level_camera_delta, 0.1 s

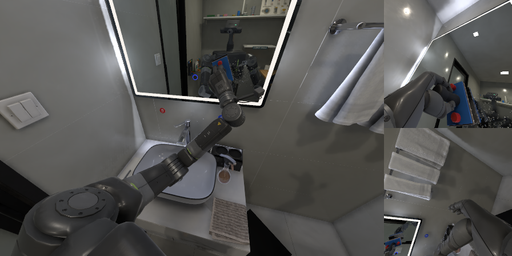R 519 313 19, -50 -9 86, 78 39 50, 96, tips 15 -12 123, 21 106 124, 4 106 125, -13 107 122, -28 104 102. L 133 145 587, 23 0 97, 63 77 -14, 18, tips 15 -31 124, 23 -63 125, 6 -64 125, -10 -43 56, -22 -41 51. Base. Head 35 36. Camera 1439, -1 60 80, 100 1 0

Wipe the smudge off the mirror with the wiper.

R500500500500500500500 L500500500501500500485t503477492i498512496m500511495r500500500l500500500 B500500500 E499500
